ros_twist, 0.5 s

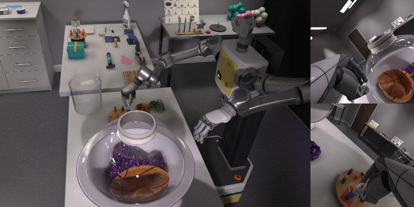R 709 -92 91, 6 6 -100, 97 25 7, 1, tips 17 39 134, 18 63 136, 7 49 67, -11 47 59. L 505 552 397, 39 15 -91, -85 -31 -42, 8, tips 17 -38 134, 25 -62 136, 7 -63 135, -12 -64 131. Base. Camera 908 1290 1204, -21 -76 -62, -97 23 5

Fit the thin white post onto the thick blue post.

right_twist: {linear: {x: 0.000, y: 0.000, z: 0.000}, angular: {x: 0.00, y: 0.00, z: 0.00}}
right_gripper: {position: 0.014}
right_thumb: {thumb_x: -0.003, thumb_y: -0.021, thumb_z: 0.002}
right_index: {index_x: -0.002, index_y: 0.018, index_z: 0.001}
right_middle: {middle_x: 0.000, middle_y: -0.001, middle_z: 0.011}
right_ring: {ring_x: 0.000, ring_y: -0.004, ring_z: 0.010}
left_twist: {linear: {x: 0.000, y: 0.000, z: 0.000}, angular: {x: 0.00, y: 0.00, z: 0.00}}
left_gripper: {position: 0.008}
left_thumb: {thumb_x: 0.000, thumb_y: 0.000, thumb_z: 0.000}
left_index: {index_x: 0.000, index_y: 0.000, index_z: 0.000}
left_middle: {middle_x: 0.000, middle_y: 0.000, middle_z: 0.000}
left_ring: {ring_x: 0.000, ring_y: 0.000, ring_z: 0.000}
cmd_vel: {linear: {x: 0.000, y: 0.000}, angular: {z: 0.000}}
